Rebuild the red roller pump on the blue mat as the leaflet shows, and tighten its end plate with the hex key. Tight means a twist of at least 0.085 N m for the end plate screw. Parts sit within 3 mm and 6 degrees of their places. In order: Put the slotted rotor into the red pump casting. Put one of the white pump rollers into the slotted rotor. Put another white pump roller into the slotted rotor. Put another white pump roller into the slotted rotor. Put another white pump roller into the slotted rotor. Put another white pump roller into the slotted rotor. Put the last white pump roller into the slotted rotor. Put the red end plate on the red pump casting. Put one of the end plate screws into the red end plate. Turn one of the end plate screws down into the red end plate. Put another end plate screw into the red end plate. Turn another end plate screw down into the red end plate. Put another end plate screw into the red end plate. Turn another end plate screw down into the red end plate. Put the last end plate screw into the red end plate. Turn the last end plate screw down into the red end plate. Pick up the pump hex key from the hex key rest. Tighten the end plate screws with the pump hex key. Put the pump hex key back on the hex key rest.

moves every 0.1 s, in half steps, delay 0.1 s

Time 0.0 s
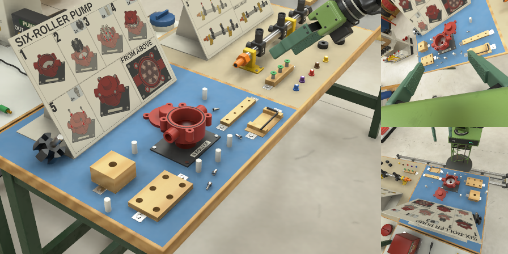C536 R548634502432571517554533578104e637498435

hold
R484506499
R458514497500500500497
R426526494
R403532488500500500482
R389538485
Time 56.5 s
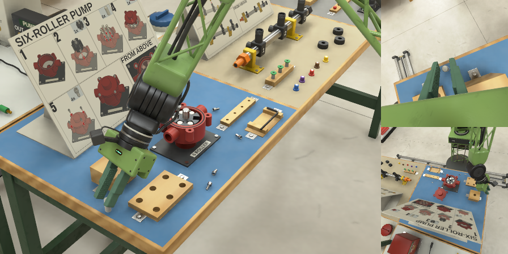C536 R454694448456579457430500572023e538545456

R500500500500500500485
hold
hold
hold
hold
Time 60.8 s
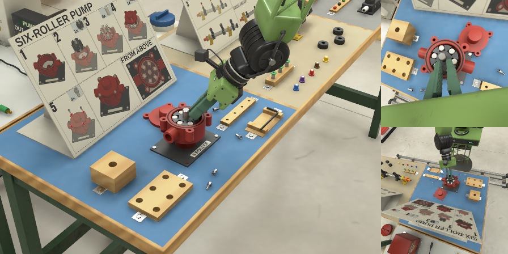C536 R499680507439579506510500599011e576525474

hold
hold
hold
hold
R500474500500498500500
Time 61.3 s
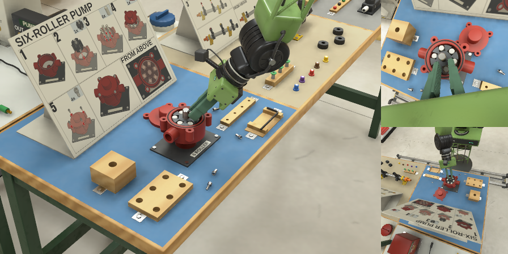C536 R499680507439579506510500599017e576525474

R497450504500496500517
R487454520500490500500
R469478541500482500500
R463490553500478502529
R457504562500474502500
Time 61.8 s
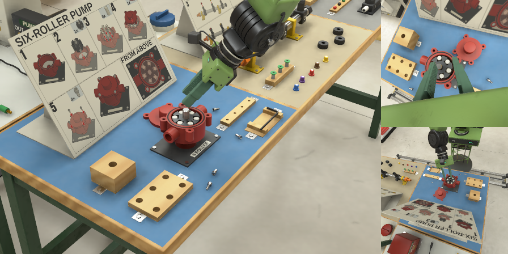C536 R494672513438579500500500600037e580522474

R447530576500470502500
R447552574500468502500
R460558560500470502500
R473556540500478502500
R485552520500484502500
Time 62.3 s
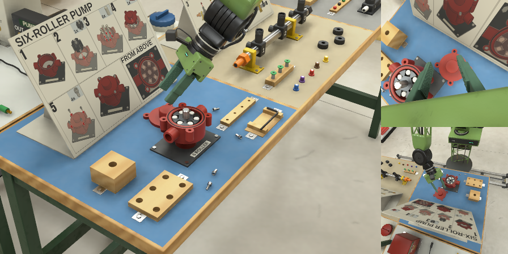C536 R482682531440578483473500596054e571537493

R495530505
R500512502500498500500
hold
hold
R500518500
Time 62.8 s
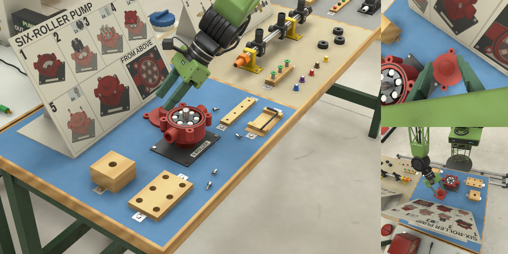C536 R481688532440578480468500595054e566543500

R500536500502500500494
R500540502
R502532500
R500520500
hold
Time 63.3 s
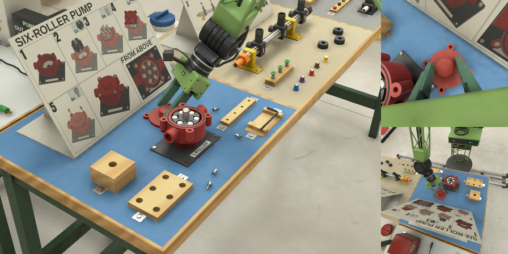C536 R482696532440578480468500595048e563548503

R500498500
R500498500500500500478
R500500500
hold
hold
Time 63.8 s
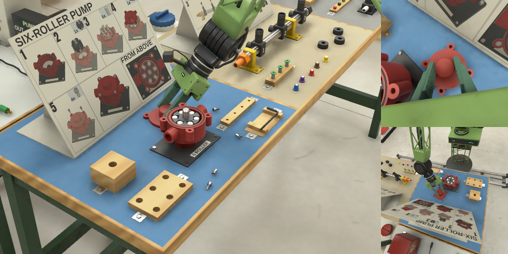C536 R481696532440578480468500595040e563548503

hold
hold
R500476502
R499450504
R499420504500498500500
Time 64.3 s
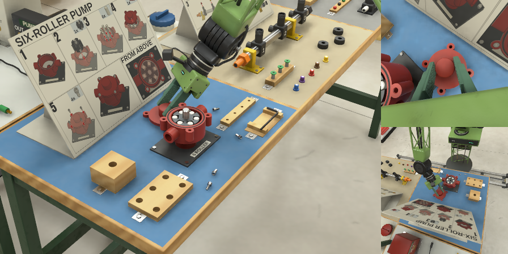C536 R481693532440578480468500595039e563547502

R502404500500496500500
R511398482500488500500
R519406457500482502500
R529432434500478500500
R540458416500478500500
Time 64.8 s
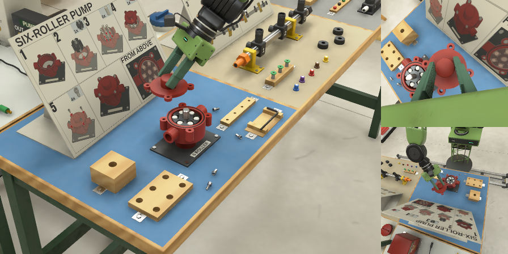C536 R484669527443578474459500591039e574534492

R541488414498480500500
R536510421498484500500
R527520438500490500500
R522516455500494500500
R512510478498496500500
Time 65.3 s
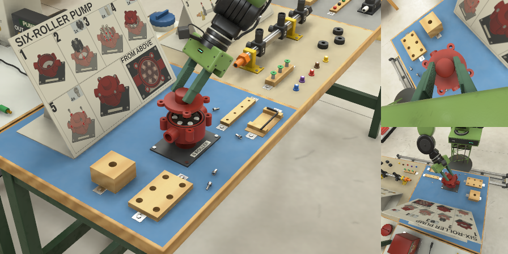C536 R493669506447578467447500585039e579527482

hold
hold
hold
R500506498
R502516498
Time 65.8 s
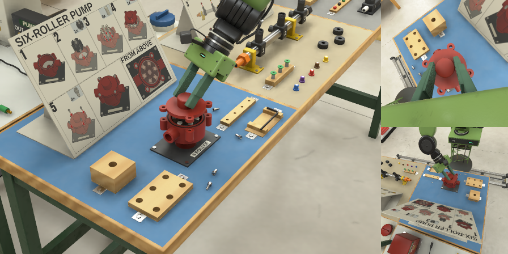C536 R494670505447578465445500584039e578527482

R500522500
R502522500
R500520500
R500512500
R500504500
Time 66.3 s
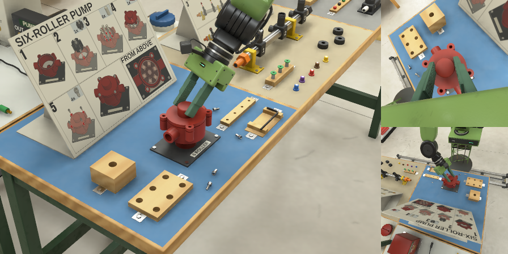C536 R494676505447578465445500584039e575530485

R502500500
hold
hold
R500502500500500500510
R500502500500500500508
hold
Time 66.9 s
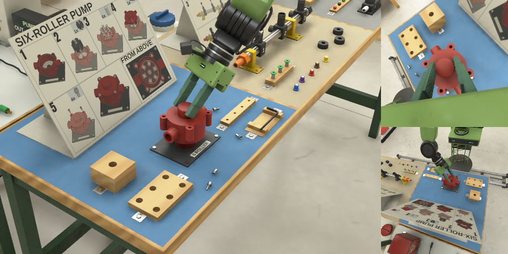C536 R494676505447578465445500584040e575530485

hold
hold
hold
R501474504502500498500
R508456515505500493489
R523474542513500482500
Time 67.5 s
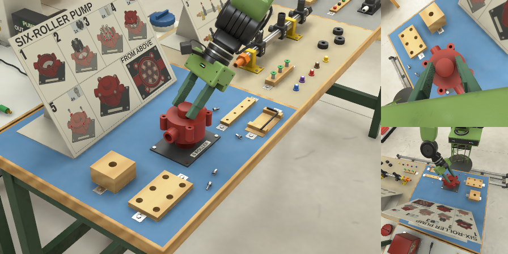C536 R494675505448578466445500584047e576529484

R537512571519498473500
R543530584521498469488
R545538585524500467500
R543546584524500465500
R541554580524498465500
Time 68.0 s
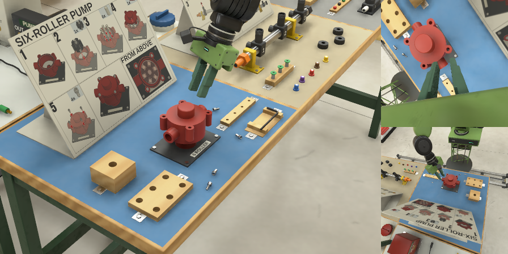C536 R504676523468592479444499583025e578529485

R540560574524498465500
R534562562521498469500
R523560542518500475500
R514548523513500482500
R507526509
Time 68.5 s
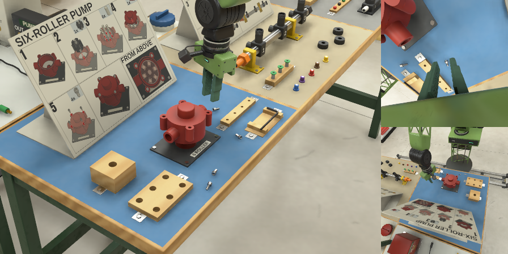C536 R513691540496600497443500582025e569538493

hold
hold
hold
R502514498500496498495
R505526497500492498492
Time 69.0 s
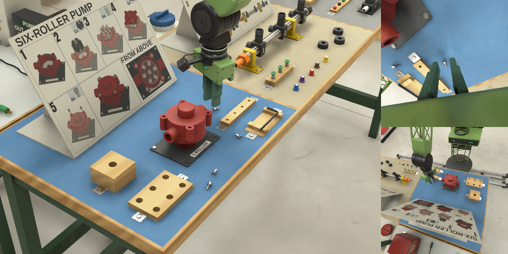C536 R514695541499600500443500582025e567540494

R503530496500492500500
R503524496500494500500
R502522498500496500500
R500520500
R500510500
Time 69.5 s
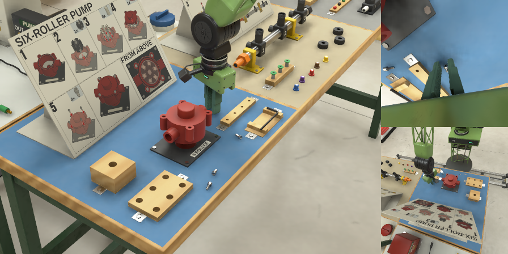C536 R515701541500600500438500579017e564543496

hold
R500502500500500500490
hold
R500502500
hold
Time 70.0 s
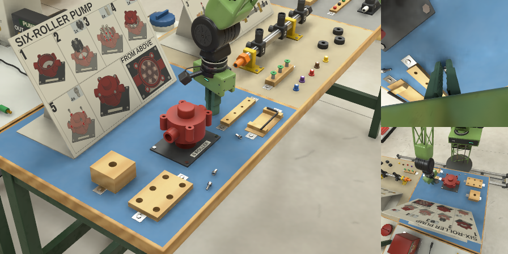C536 R515703541500600500438500578009e563544497

hold
R500500500500500500497
R500500500500500500497
R500500500500500500497
R500500500500500500497
R500500500500500500497
R500500500500500500497
R500490500498500502497
R498474498495500505497
R493464493492500513497
R486466486485500520497
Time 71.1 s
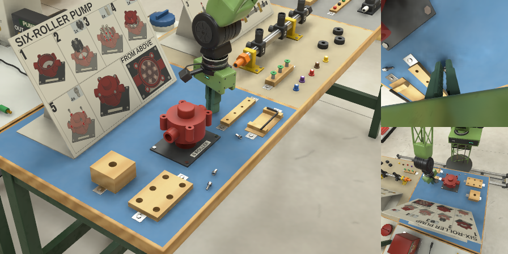C536 R515700540498600498438500579009e565542496

R483470483480500525500
R479470480477502531497
R477470478476502533497
R474470475474500532497
R472466473472500536497
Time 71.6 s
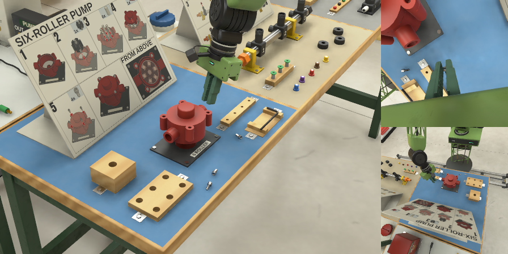C536 R510691536475595482439499579009e573538498

R469462468469502539497
R465458466466502543497
R464454463466500545497
R464454463464500547497
R464452463463502549497
